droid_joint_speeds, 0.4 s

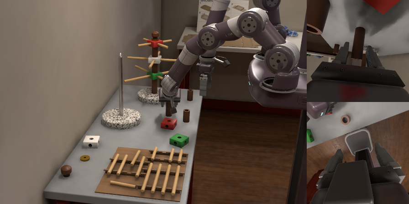R joints -22 15 32 118 1 15 30, 327 -83 151, 0 0 -100, -15 -99 0, 94. L joints -19 46 56 47 83 39 -134, 492 -109 58, 11 -70 -71, 99 15 0, 49. Torso joints 731. Base. Camera 282 1586 763, 15 -91 -38, -99 -17 1

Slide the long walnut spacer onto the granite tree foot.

[0.00, 0.00, 0.00, 0.00, 0.00, 0.00, 0.00, 0.00, 0.00, 0.01, 0.01, -0.02, 0.02, 0.01, -0.02, 0.90, 0.000, 0.000, 0.000, 0.000]
